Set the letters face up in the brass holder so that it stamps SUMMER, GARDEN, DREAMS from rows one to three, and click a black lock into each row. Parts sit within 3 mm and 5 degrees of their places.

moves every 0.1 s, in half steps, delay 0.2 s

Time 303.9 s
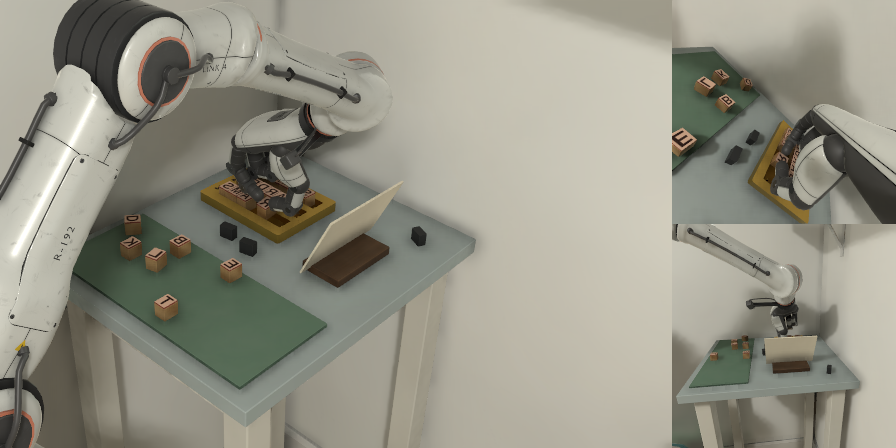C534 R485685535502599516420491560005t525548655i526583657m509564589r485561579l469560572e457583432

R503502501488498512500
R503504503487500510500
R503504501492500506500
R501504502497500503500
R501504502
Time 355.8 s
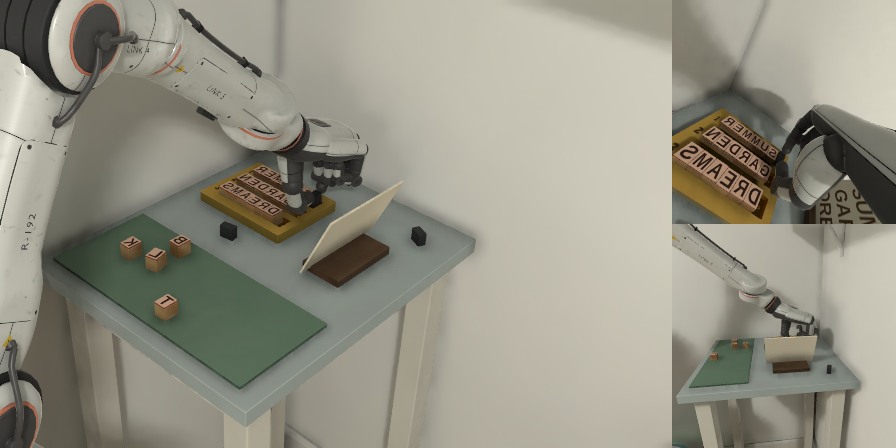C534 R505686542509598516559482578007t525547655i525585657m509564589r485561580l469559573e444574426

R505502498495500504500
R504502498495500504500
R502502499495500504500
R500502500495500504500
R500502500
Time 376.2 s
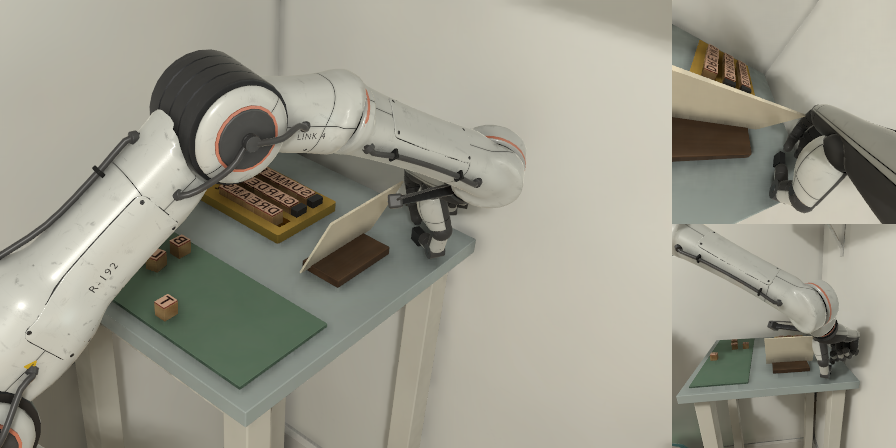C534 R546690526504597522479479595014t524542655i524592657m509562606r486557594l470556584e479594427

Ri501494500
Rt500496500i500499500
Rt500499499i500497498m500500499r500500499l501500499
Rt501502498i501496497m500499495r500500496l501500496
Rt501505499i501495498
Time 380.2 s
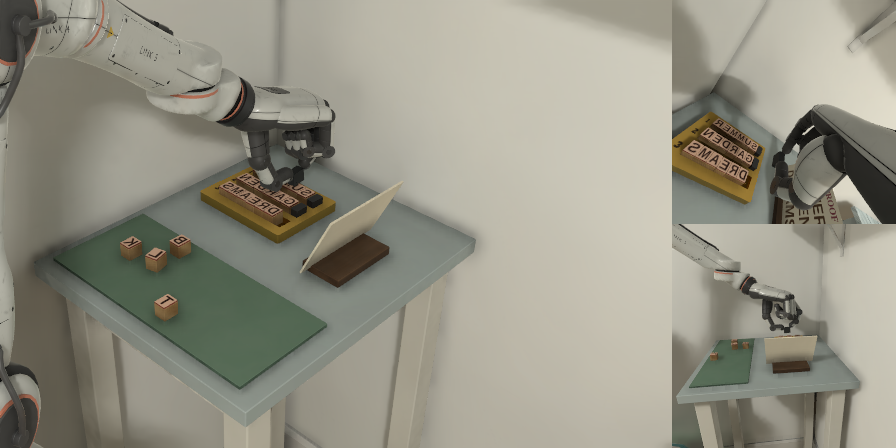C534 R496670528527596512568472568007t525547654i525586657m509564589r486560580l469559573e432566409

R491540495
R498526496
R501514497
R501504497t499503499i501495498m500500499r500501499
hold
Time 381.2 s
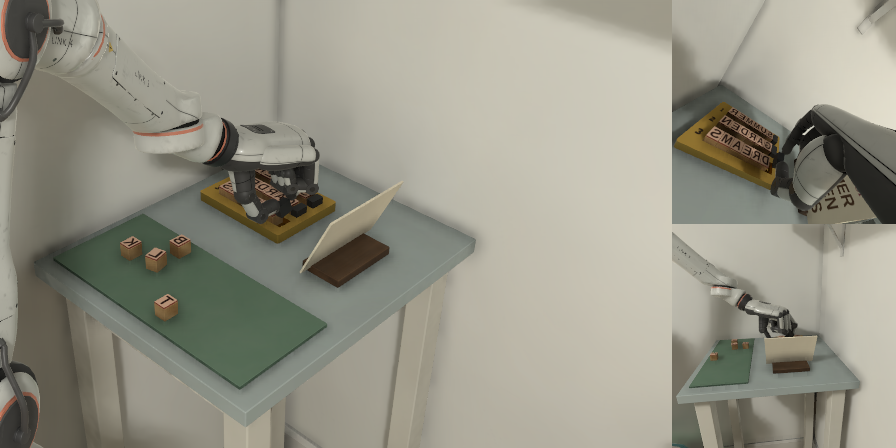C534 R493681528526595515571470564007t524546655i525585657m509564589r486561580l469559573e432567414

R501492497501500502500
R501488497502500505500
R503488497505498511500
R504492498505496515500
R504498498503496516500
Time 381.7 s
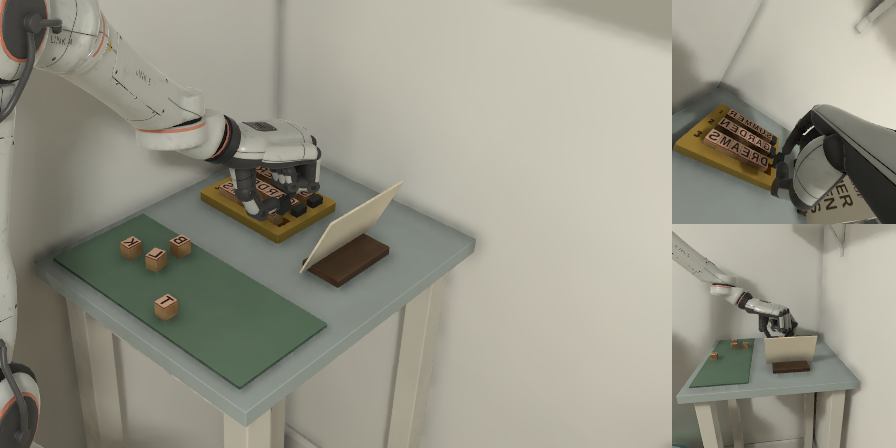C534 R493680528523596516572472564007t524546655i525584656m509564589r486561580l469559573e432567413

R504502498504496514500
R503504497504496509500
R501504497
R499502498501500502500
hold
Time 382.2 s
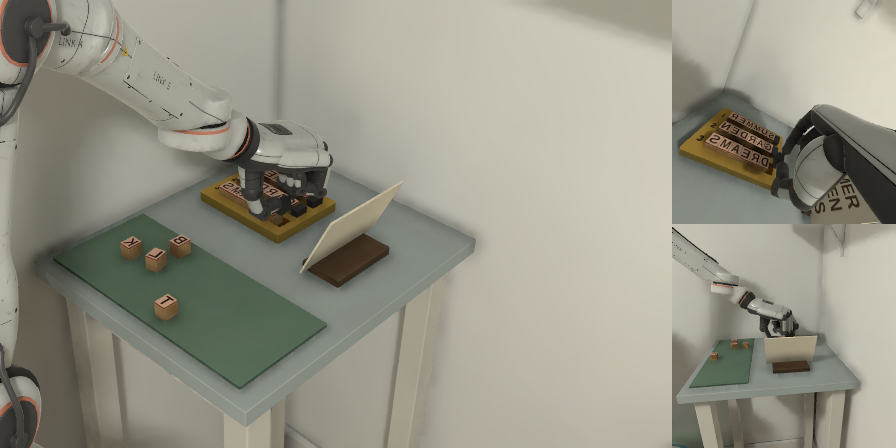C534 R493681528511597520572478566007t524546655i525584656m509564589r486561580l469559573e434567411

hold
Rt501505498i501495498
hold
hold
hold
R499504498498500501500
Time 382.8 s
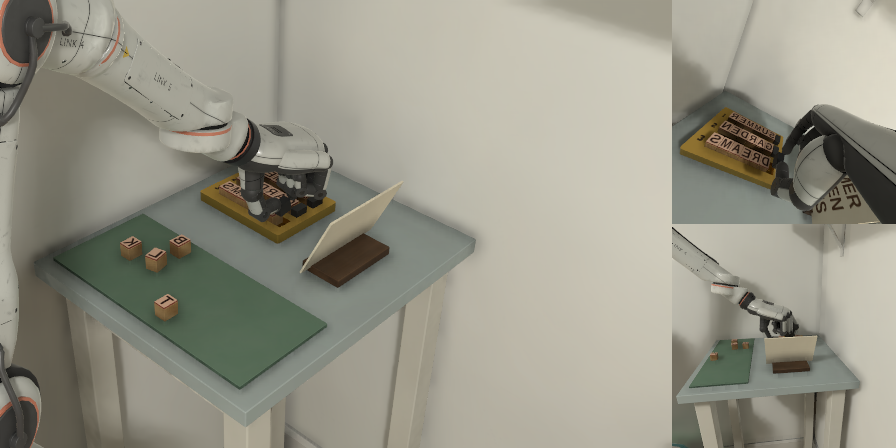C534 R493681528511597520572478565007t524546655i525584657m509564589r486561580l469559573e434567412

R500508500
R500510500498500501500
R499512498
R499510498
R499506498
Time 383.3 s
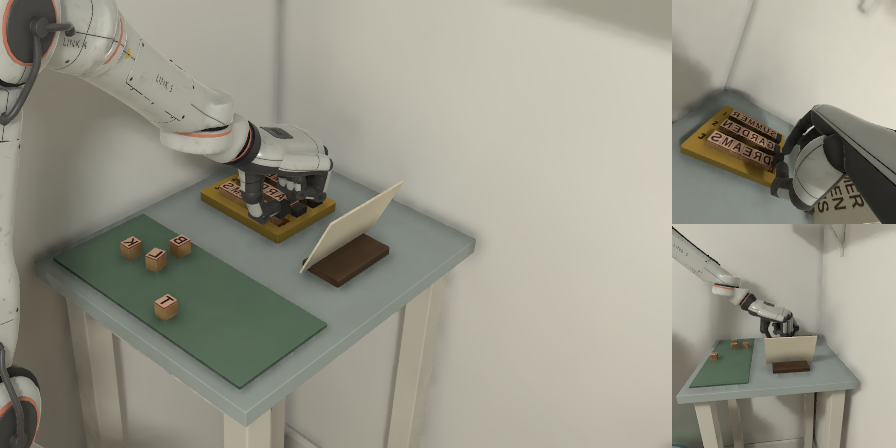C534 R493683528510598519573479566007t524546655i525584657m509564589r486561580l469559573e434567413

R499504498
R499504498
R500502500
R500502500
R499504498
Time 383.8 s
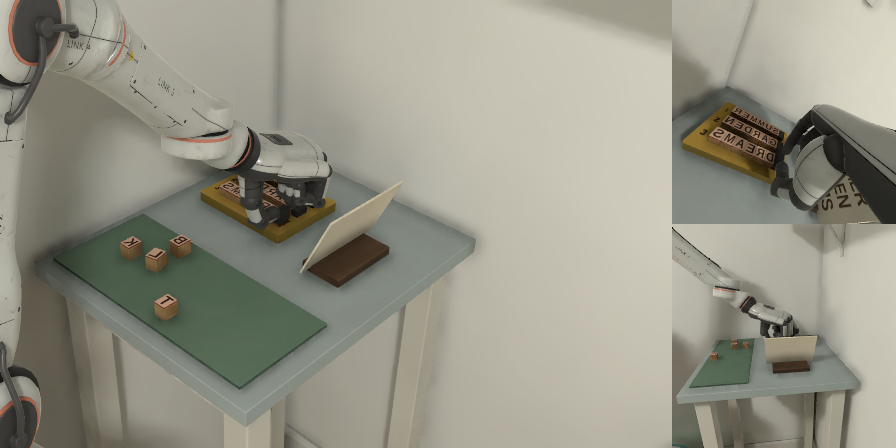C534 R492685528510598519573480566007t524546655i525584657m509564589r486561580l469559573e435568414

R498504496
R498502495
R498502496
R501500497498502501500
R504500498497500503500
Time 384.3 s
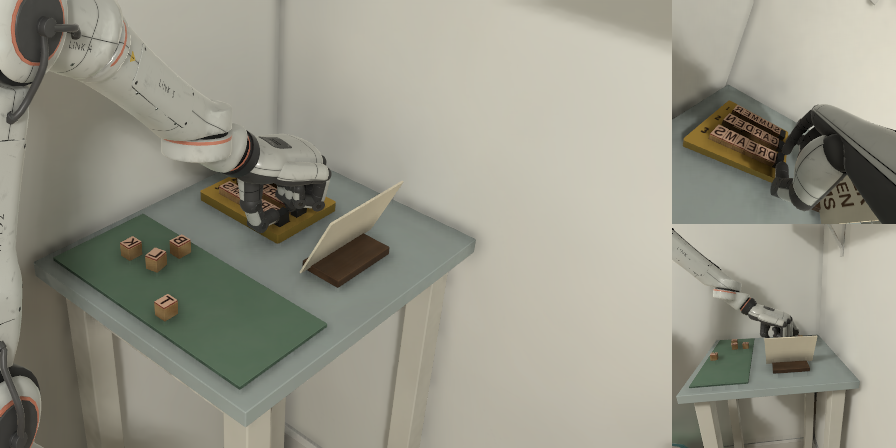C534 R492687528510598519573480566007t524546655i525584657m509564589r486561580l469559573e435568415

R504500498495500504500
R504502498495500504500
R502504499495500504500
R502502499495500504500
R500500500
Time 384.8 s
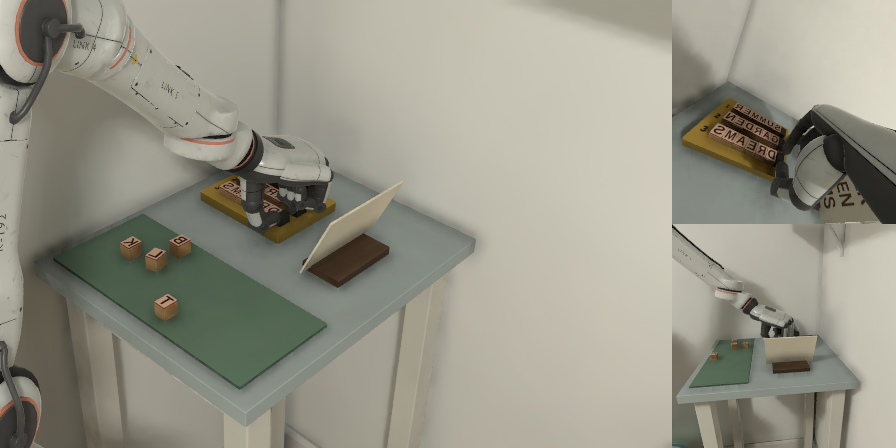C534 R493687528508598516573484566007t524546655i525584657m509564589r486561580l469559573e436568416

hold
hold
hold
Rt500503499i500498499
Rt500499500i500499500
Ri500501500
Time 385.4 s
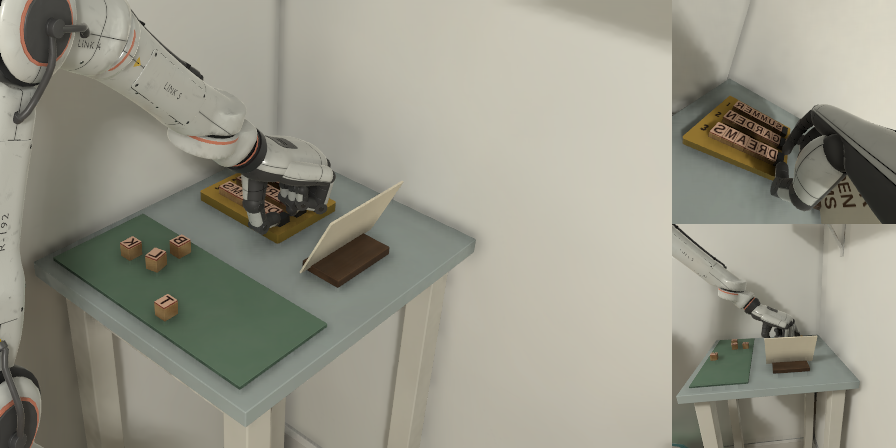C534 R493688528506599514574486566007t524546655i525584657m509564589r486561580l469559573e436569417

Rt500498500i500502500
Rt500498500i500504500m500500501r500500501l500500501
Rt500499500m500499508r500496504l501498505
Rt500501500m500497510r500497509l500498504
Rm500498511r500499506l501497508
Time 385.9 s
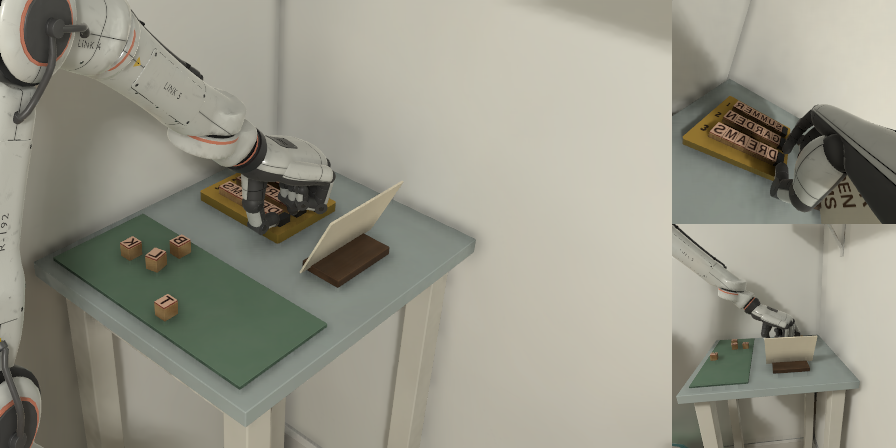C534 R493688528506599514574486566010t524544655i525587657m509564589r486560580l469559573e436569417

Rm499500508r500500504
Rm499501506r500500503l501499506
hold
Rm500500502r500500503
Rr500500503l500500501
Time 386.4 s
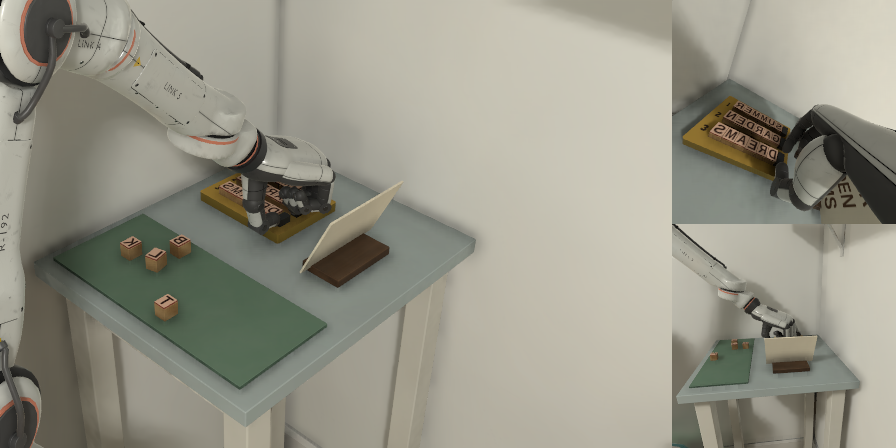C534 R493688528506599514574486566009t524545655i525588657m509562604r486557589l470555583e436569417

R501494497r500500503
R501488497
R502476499
R500464500
R501460497502500504500
R499464494501502508500
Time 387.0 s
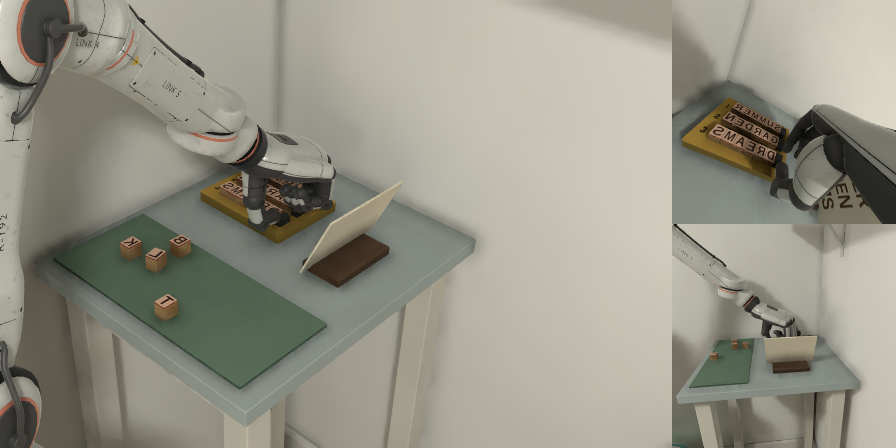C534 R493686528506599514574486566009t524545655i525588657m509561605r486557593l469555584e436568415

R499472494500504511500
R498484495500502511500
R498498495
R498504496500500504500
R499504498
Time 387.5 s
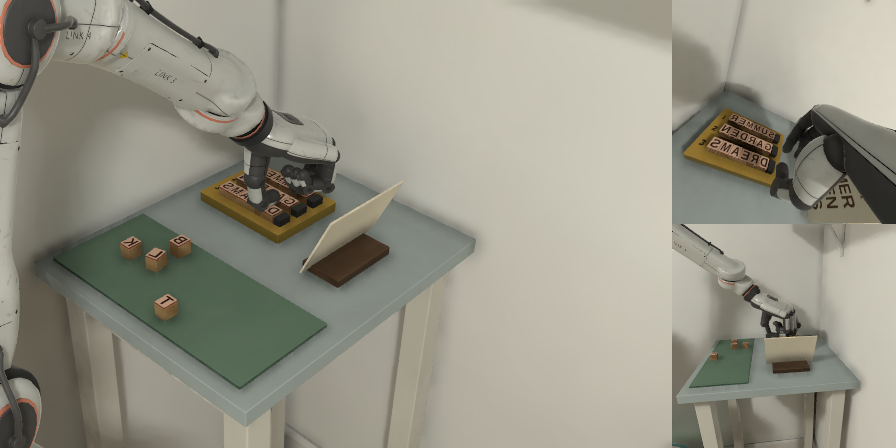C534 R492678527500599515576491565009t524545655i525588657m509561605r486557593l469555584e435567411

hold
hold
hold
R499500498
hold
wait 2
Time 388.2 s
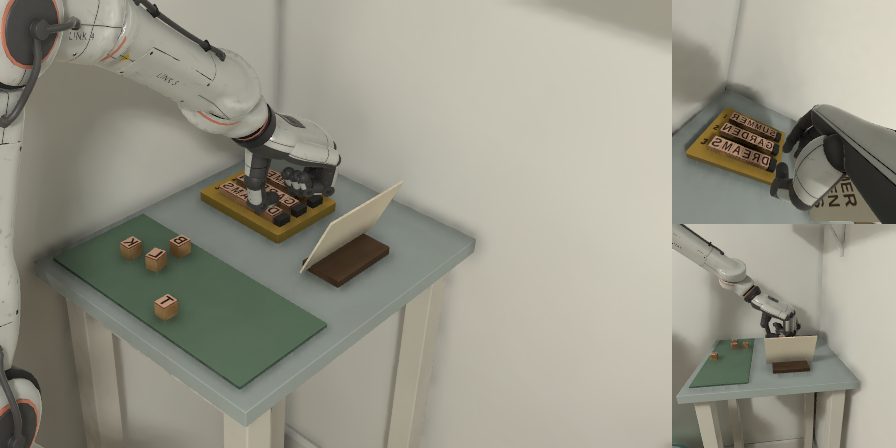C534 R492679527498599515576492565009t524545655i525588657m509561605r486557593l469555584e435567411

Rt506502501i499505502m500500502
Rt535519502i497529511m499500520r500498510l501500502
Rt559543491i500573507m497541565r498510546l500499519
Rt560565472i507591490m496616563r491567575l490531557
Rt531574456i510580470m499644520r490631547l475591553
Rt495564457i513543473m501607479r492629501l474610518
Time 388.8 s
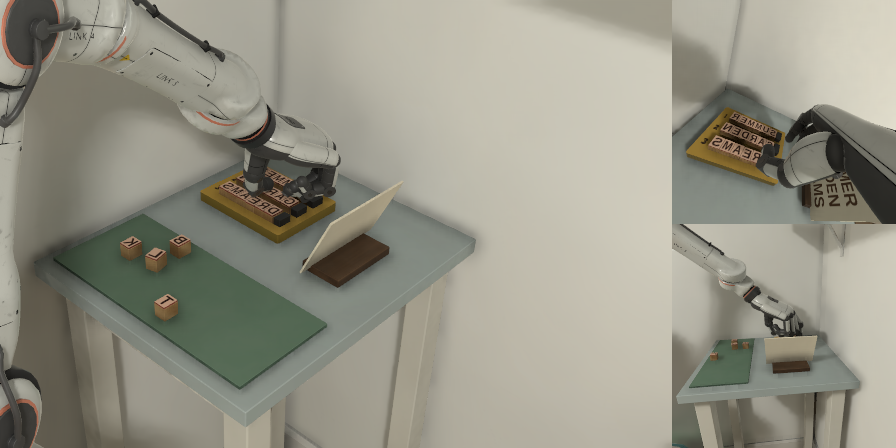C534 R492679527498599514576492565016t572572654i523641669m507578655r485558625l470553597e435567412

Rt484537474i508515487l482584480
Rt489513490i503497503m500508493r500522484l495533479
Rt498489509i492470526m499469519r500491506l498508493
Rt493469518i486426541m499402521r503434525l502478515
Rt478449518i490387531m502364474r508376496l515416517
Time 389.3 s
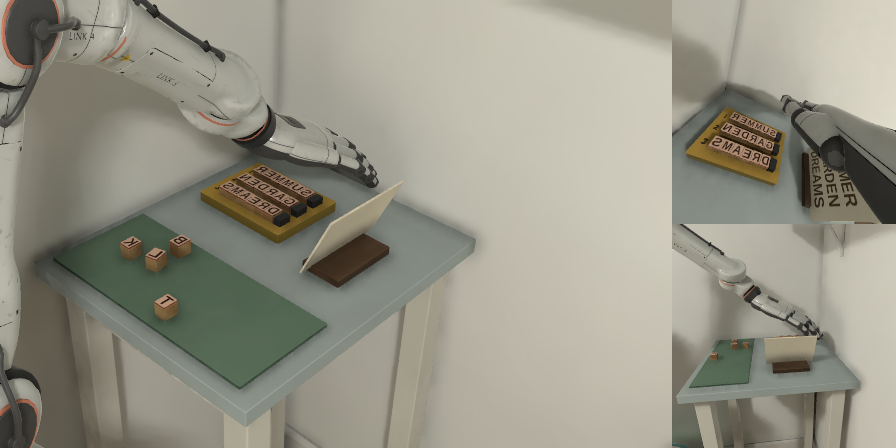C534 R492679527498599515576492565036t582646606i536698644m506708654r476698647l443670625e435567411

Rt459438503i497399510m503393435r509380442l524390476
Rt459446492i501441496m504453437r506431430l520417443
Rt474468491l513471448
Rt489489495i500494498m500499491r501498489l504497477
Rt497498498i500497499r500500492l501500493
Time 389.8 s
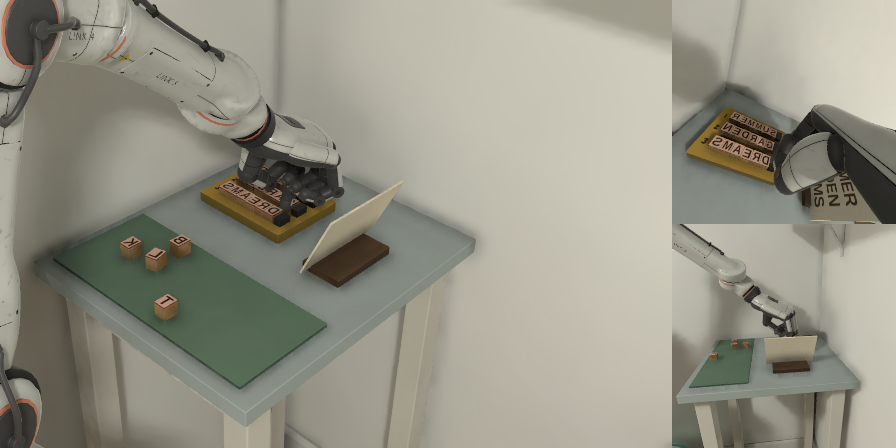C534 R492679527498599514576492565000t540569621i524573678m509562611r485557605l467555598e435567412

Rt498498498i500498499m500500498
Rt498498498i500498499
R498498496500502500500t497499498i500499500
Ri500499500
R499500498t499500499
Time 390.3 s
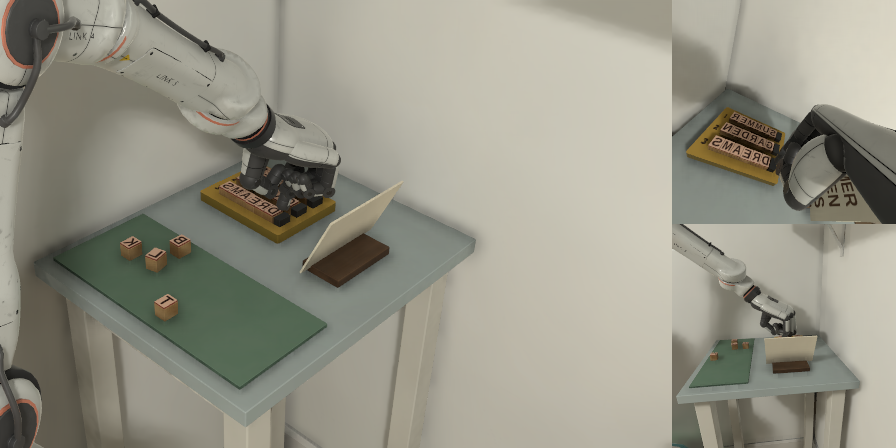C534 R492679527498599514576492565000t532563615i525567676m509562606r486557594l468555585e435567412

R501508497i500501500
R501512497i500501500
R499514498
R499512498
R499512498
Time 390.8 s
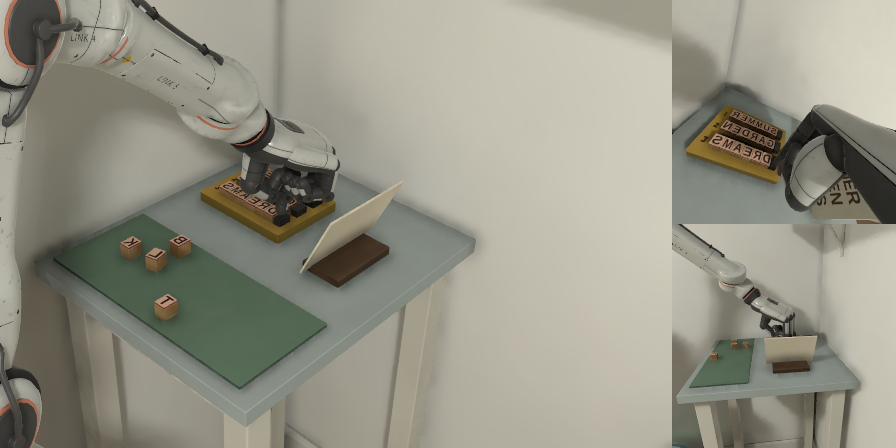C534 R492681527498599514576492564000t530563614i525566676m509562606r486557594l468555585e435567412

R500512496
R498518496i499503501
R498526495
R495534494
R495542494
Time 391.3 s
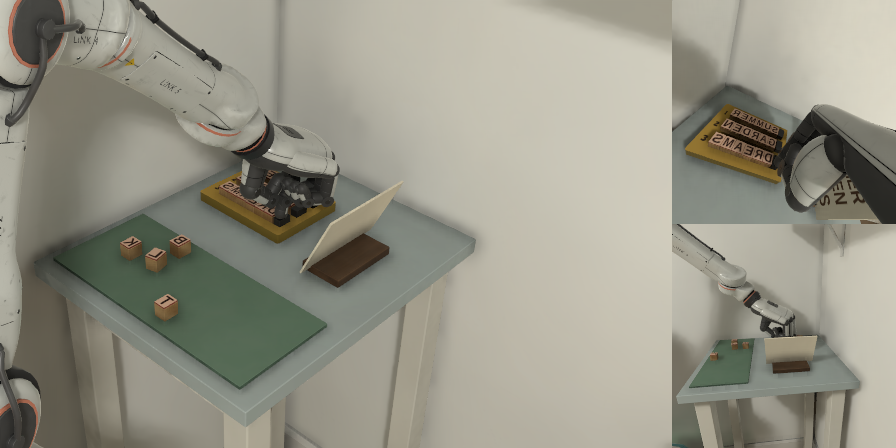C534 R492683527498599516576491564000t530562614i525564675m509562606r486557594l468555585e436567413

R494548492496500502500i499505502
R494554492
R494556492i499506502
Ri498509503
hold
